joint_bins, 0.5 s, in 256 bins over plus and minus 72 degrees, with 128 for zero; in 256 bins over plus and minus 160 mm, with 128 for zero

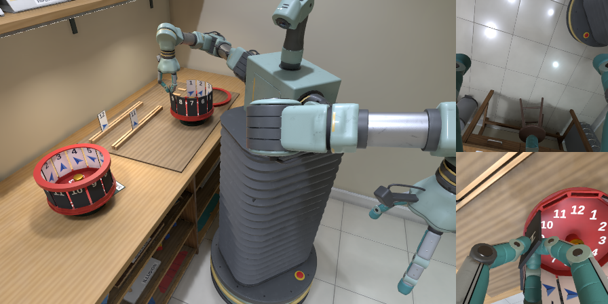R joints 125 99 -106 122 -136 135 -8, 283 -498 172, 3 0 -100, -95 30 -3, 0, tips 0 -10 146, 6 5 144, -5 5 145. L joints 116 22 59 103 -72 -129 2, 164 587 339, 0 0 -100, 0 -100 0, 142, tips 0 82 147, 71 -41 147, -71 -41 147. Torso joints 319. Base. Camera 587 713 759, -36 -71 -61, -90 43 3

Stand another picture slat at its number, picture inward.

132 126 122 133 136 121 111 7 128 128 128 128 128 128 128 128 128 128 128 128 128 128 128 128 255 128 128 128 128 128 128 128 128 128 128 128 128 128
